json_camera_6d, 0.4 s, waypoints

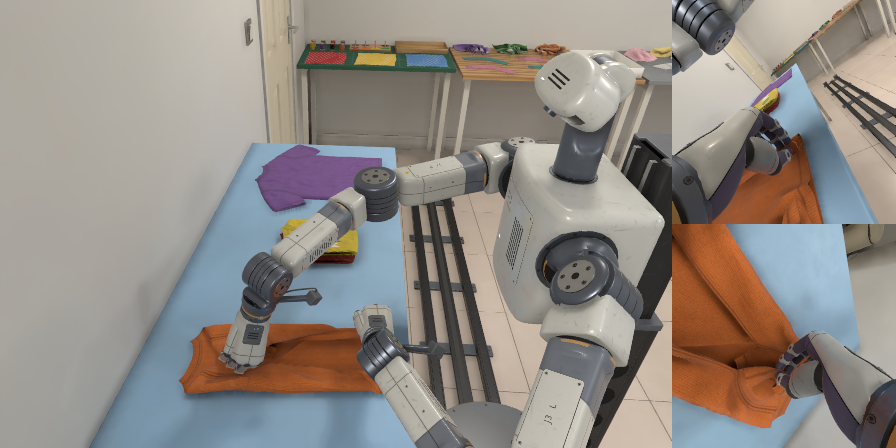R -191 266 1005, -40 37 84, -3 91 -41, 0, tips 16 43 122, 21 57 125, 4 57 124, -13 53 122, -27 56 109. L 93 244 1063, -1 52 85, 1 85 -52, 0, tips 15 -43 121, 21 -58 124, 4 -58 124, -13 -55 122, -27 -57 109. Base. Camera 816, 1 -84 -55
{"right": {"position": [-0.191, 0.266, 1.005], "rotation": [0.917, 0.190, 0.352, -0.030, 0.910, -0.414], "gripper": 0.000, "thumb": [0.016, 0.043, 0.122], "index": [0.021, 0.057, 0.125], "middle": [0.004, 0.057, 0.124], "ring": [-0.013, 0.053, 0.122], "little": [-0.027, 0.056, 0.109]}, "left": {"position": [0.093, 0.244, 1.063], "rotation": [1.000, -0.005, 0.016, 0.013, 0.853, -0.522], "gripper": 0.000, "thumb": [0.015, -0.043, 0.121], "index": [0.021, -0.058, 0.124], "middle": [0.004, -0.058, 0.124], "ring": [-0.013, -0.055, 0.122], "little": [-0.027, -0.057, 0.109]}, "base": [0.000, 0.000, 0.000]}

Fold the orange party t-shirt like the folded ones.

{"right": {"position": [-0.193, 0.272, 1.002], "rotation": [0.914, 0.157, 0.375, -0.007, 0.929, -0.371], "gripper": 0.000, "thumb": [0.016, 0.050, 0.119], "index": [0.020, 0.052, 0.123], "middle": [0.004, 0.056, 0.123], "ring": [-0.013, 0.053, 0.122], "little": [-0.027, 0.056, 0.109]}, "left": {"position": [0.096, 0.249, 1.060], "rotation": [1.000, -0.005, 0.016, 0.012, 0.873, -0.487], "gripper": 0.000, "thumb": [0.016, -0.048, 0.119], "index": [0.021, -0.053, 0.123], "middle": [0.004, -0.056, 0.123], "ring": [-0.013, -0.055, 0.122], "little": [-0.027, -0.058, 0.109]}, "base": [0.000, 0.000, 0.000]}
